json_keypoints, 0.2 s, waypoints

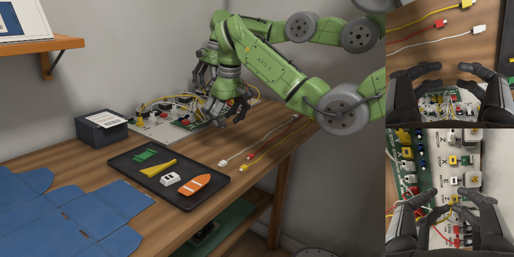R 692 -69 88, 11 24 -97, 99 -4 10, 38, tips 19 -31 147, 18 23 146, -18 10 143, -18 -6 142. L 410 179 86, 10 -12 -99, 28 96 -8, 26, tips 19 21 131, 18 -21 131, -18 -21 130, -18 21 131. Base. Camera -28 831 416, 60 -69 -41, -75 -66 1
{"right": {"points": [679.6, -97.6, 204.1, 663.6, -67.6, 85.5, 720.8, -70.0, 91.1], "thumb": [18.8, -30.9, 146.5], "index": [18.4, 22.6, 146.5], "middle": [-18.4, 10.1, 143.3], "ring": [-18.4, -6.4, 142.2]}, "left": {"points": [398.4, 192.7, 204.6, 416.5, 201.0, 84.0, 403.3, 156.8, 87.9], "thumb": [18.7, 21.0, 130.6], "index": [18.4, -21.3, 130.5], "middle": [-18.4, -20.8, 130.2], "ring": [-18.4, 21.2, 130.5]}, "base": [0.0, 0.0, 0.000]}

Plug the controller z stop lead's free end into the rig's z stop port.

{"right": {"points": [677.8, -98.1, 199.7, 662.8, -67.9, 81.0, 720.3, -69.9, 87.3], "thumb": [18.7, -30.8, 146.7], "index": [18.4, 22.9, 146.5], "middle": [-18.4, -7.0, 134.1], "ring": [-18.4, 11.3, 131.9]}, "left": {"points": [389.2, 193.6, 207.0, 412.2, 201.4, 87.2, 396.4, 158.1, 90.3], "thumb": [18.7, 21.4, 130.0], "index": [18.4, -21.3, 130.6], "middle": [-18.4, -20.5, 130.2], "ring": [-18.4, 20.4, 130.5]}, "base": [0.0, -0.1, 0.000]}
